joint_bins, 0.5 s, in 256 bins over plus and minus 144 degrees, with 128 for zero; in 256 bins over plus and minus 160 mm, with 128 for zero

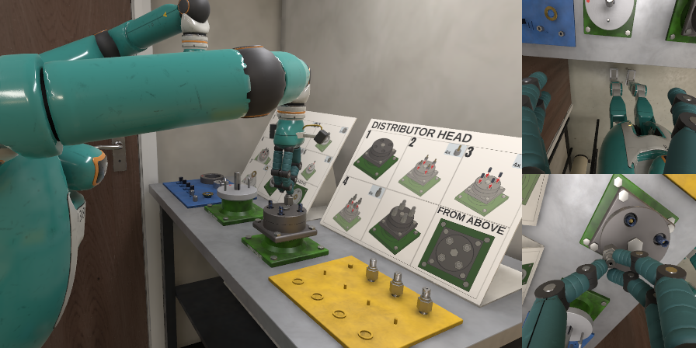R joints 103 31 -76 60 97 -91 -161, 563 -40 131, 0 1 -100, -84 -54 -1, 1, tips 0 -10 145, 12 12 146, -12 5 146. L joints 109 64 -67 99 -68 104 -27, 432 173 275, 0 0 -100, 0 -100 0, 126, tips 0 75 145, 12 -74 147, -12 -74 147. Torso joints 478. Base. Camera 109 -726 355, 48 85 -23, 87 -49 2

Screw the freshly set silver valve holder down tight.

129 128 127 127 129 129 152 0 128 129 127 128 126 128 128 127 128 128 128 128 128 128 128 128 255 128 128 128 128 128 128 128 128 128 127 128 128 128
